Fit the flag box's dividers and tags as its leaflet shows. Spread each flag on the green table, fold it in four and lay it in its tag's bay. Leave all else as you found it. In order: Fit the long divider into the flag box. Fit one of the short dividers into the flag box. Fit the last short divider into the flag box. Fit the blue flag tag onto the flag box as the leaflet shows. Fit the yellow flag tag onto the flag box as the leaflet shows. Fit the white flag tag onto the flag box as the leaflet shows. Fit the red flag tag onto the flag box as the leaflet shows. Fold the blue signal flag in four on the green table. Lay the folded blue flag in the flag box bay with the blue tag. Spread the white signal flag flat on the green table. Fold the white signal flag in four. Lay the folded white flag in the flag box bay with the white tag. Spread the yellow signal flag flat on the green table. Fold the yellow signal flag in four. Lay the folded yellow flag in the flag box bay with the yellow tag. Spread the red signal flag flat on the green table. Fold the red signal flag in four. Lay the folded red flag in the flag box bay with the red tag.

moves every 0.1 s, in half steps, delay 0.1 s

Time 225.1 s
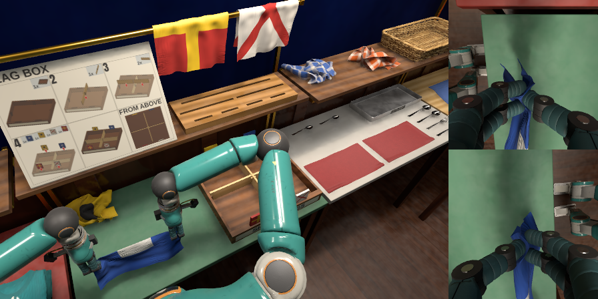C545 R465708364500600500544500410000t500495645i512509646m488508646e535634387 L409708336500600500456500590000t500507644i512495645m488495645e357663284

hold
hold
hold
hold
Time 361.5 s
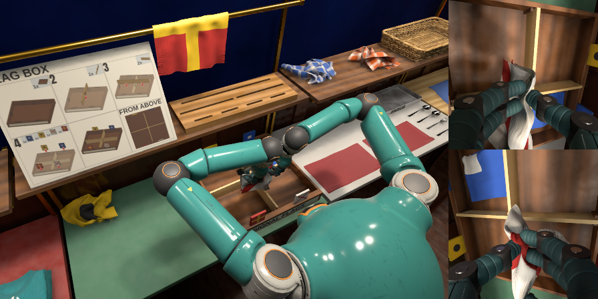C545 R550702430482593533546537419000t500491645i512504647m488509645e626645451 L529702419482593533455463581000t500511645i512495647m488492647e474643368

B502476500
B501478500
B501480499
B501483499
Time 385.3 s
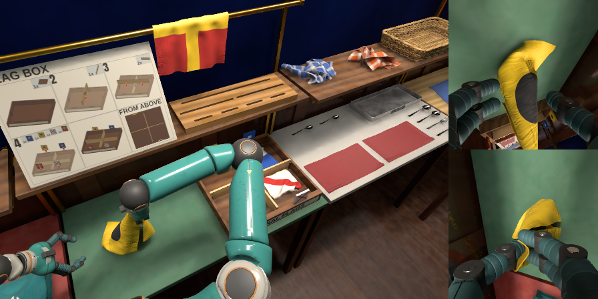C545 R439690372478590538544544422000t500495646i512502647m488507647e520636382 L391713347537575555454464581049t500534645i512467647m488467647e332654252

R517436494495500498500 L519492493502506484500
R512432498 L520492497502506484500
R508430499497500499500 L521490498502506484500
R506430500497500499500 L523490500502504484500
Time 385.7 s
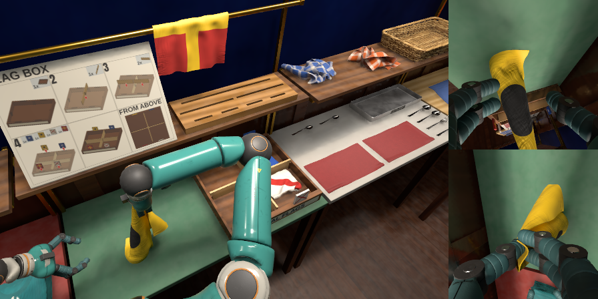C545 R442676371480591536545541421000t500495646i512502647m488507647e523630380 L396711346549569554454468582049t500534645i512467647m488467647e332656250

R508432499497500497500 L524492501502504484500
R508432499e505464485 L522492502504506483500
R509436501497500499500 L520492501502504484500
R507442502 L518492502503504486500
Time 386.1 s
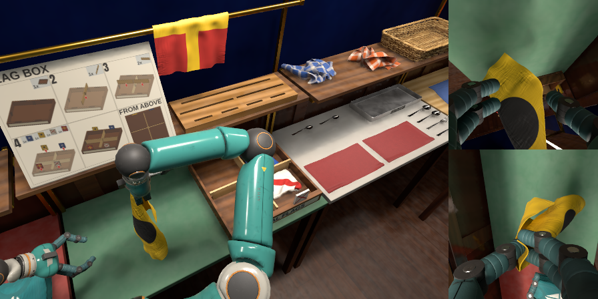C545 R444661371481592534546539420000t500495646i512502647m488507647e524623377 L401709346558561554453471583049t500534645i512467647m488467647e332659250

R504456500497500499500 L516494502502504489500
R504468499 L511496502502502493500e499504503
R502482499 L506498500500500496500e499498503
L502498499
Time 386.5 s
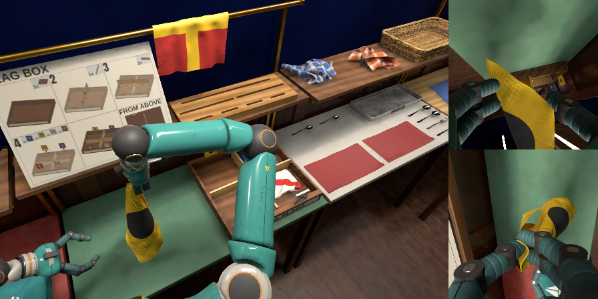C545 R445653371481593532546537419000t500495646i512502647m488507647e524620376 L404708346564556553452474584049t500534645i512467647m488467647e332660251

hold
hold
hold
hold
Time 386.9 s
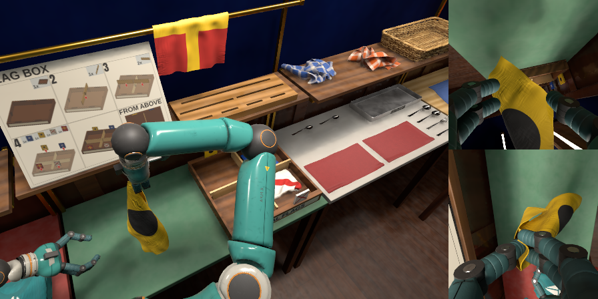C545 R445652371481593532546537419000t500495646i512502647m488507647e524620376 L404707346564555553452474584049t500534645i512467647m488467647e331660250

R500502500
hold
R498502501
hold
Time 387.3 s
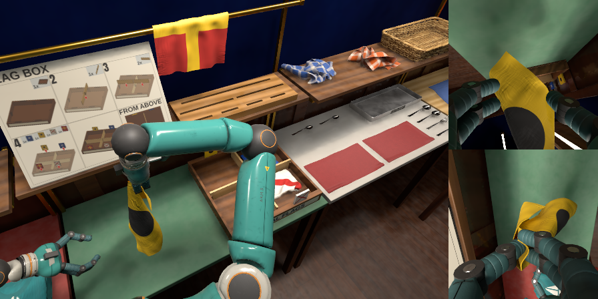C545 R445653371481593533546537419000t500495646i512502647m488507647e523620376 L404708346564556553452474584049t500534645i512467647m488467647e331660250

hold
hold
hold
hold
